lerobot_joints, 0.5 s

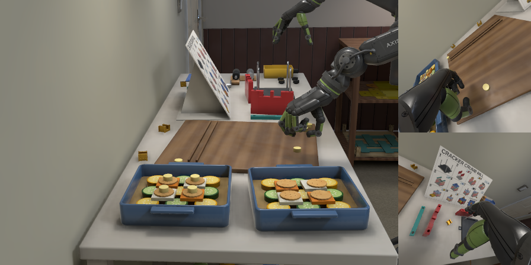R joints 114 7 -87 103 -103 95 -85, 420 70 1117, 0 0 -100, 100 0 0, 96, tips 15 -12 123, 21 106 124, 4 106 125, -13 107 122, -28 104 102. L joints 60 131 -85 126 77 -29 28, 241 537 947, 1 0 -100, -94 -33 -1, 13, tips 17 -27 107, 17 -67 108, 6 -44 74, -10 -40 66, -22 -39 60. Torso joints 412. Base. Camera -110 1729 1367, 45 -84 -31, -88 -47 -2
{"right_j1.pos": 113.6, "right_j2.pos": 7.1, "right_j3.pos": -86.7, "right_j4.pos": 102.7, "right_j5.pos": -102.7, "right_j6.pos": 94.5, "right_j7.pos": -85.3, "right_grip.pos": 100, "right_thumb_x.pos": 15.0, "right_thumb_y.pos": -12.0, "right_thumb_z.pos": 123.1, "right_index_x.pos": 21.1, "right_index_y.pos": 105.6, "right_index_z.pos": 124.2, "right_middle_x.pos": 4.0, "right_middle_y.pos": 106.3, "right_middle_z.pos": 125.3, "right_ring_x.pos": -12.5, "right_ring_y.pos": 106.7, "right_ring_z.pos": 121.6, "right_little_x.pos": -28.1, "right_little_y.pos": 104.4, "right_little_z.pos": 102.2, "left_j1.pos": 60.0, "left_j2.pos": 130.7, "left_j3.pos": -85.5, "left_j4.pos": 126.0, "left_j5.pos": 77.1, "left_j6.pos": -28.5, "left_j7.pos": 27.6, "left_grip.pos": 14, "left_thumb_x.pos": 17.2, "left_thumb_y.pos": -27.1, "left_thumb_z.pos": 106.7, "left_index_x.pos": 17.4, "left_index_y.pos": -66.9, "left_index_z.pos": 107.7, "left_middle_x.pos": 6.3, "left_middle_y.pos": -43.7, "left_middle_z.pos": 74.2, "left_ring_x.pos": -9.8, "left_ring_y.pos": -40.3, "left_ring_z.pos": 65.8, "left_little_x.pos": -21.5, "left_little_y.pos": -39.2, "left_little_z.pos": 59.6, "t1.pos": 412.1, "forward.pos": 0.0, "left.pos": 0.0, "turn_left.pos": 0.0}

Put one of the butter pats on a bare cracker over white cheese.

{"right_j1.pos": 113.6, "right_j2.pos": 7.1, "right_j3.pos": -86.6, "right_j4.pos": 102.7, "right_j5.pos": -102.6, "right_j6.pos": 94.6, "right_j7.pos": -85.3, "right_grip.pos": 100, "right_thumb_x.pos": 14.9, "right_thumb_y.pos": -12.0, "right_thumb_z.pos": 123.1, "right_index_x.pos": 21.1, "right_index_y.pos": 105.6, "right_index_z.pos": 124.3, "right_middle_x.pos": 3.9, "right_middle_y.pos": 106.3, "right_middle_z.pos": 125.3, "right_ring_x.pos": -12.6, "right_ring_y.pos": 106.7, "right_ring_z.pos": 121.6, "right_little_x.pos": -28.2, "right_little_y.pos": 104.3, "right_little_z.pos": 102.2, "left_j1.pos": 58.6, "left_j2.pos": 126.5, "left_j3.pos": -85.6, "left_j4.pos": 128.0, "left_j5.pos": 79.7, "left_j6.pos": -25.7, "left_j7.pos": 18.4, "left_grip.pos": 14, "left_thumb_x.pos": 17.2, "left_thumb_y.pos": -27.0, "left_thumb_z.pos": 106.7, "left_index_x.pos": 16.8, "left_index_y.pos": -66.6, "left_index_z.pos": 107.7, "left_middle_x.pos": 6.3, "left_middle_y.pos": -43.7, "left_middle_z.pos": 74.3, "left_ring_x.pos": -9.9, "left_ring_y.pos": -40.3, "left_ring_z.pos": 65.1, "left_little_x.pos": -21.3, "left_little_y.pos": -39.2, "left_little_z.pos": 59.7, "t1.pos": 411.9, "forward.pos": 0.0, "left.pos": 0.0, "turn_left.pos": 0.0}
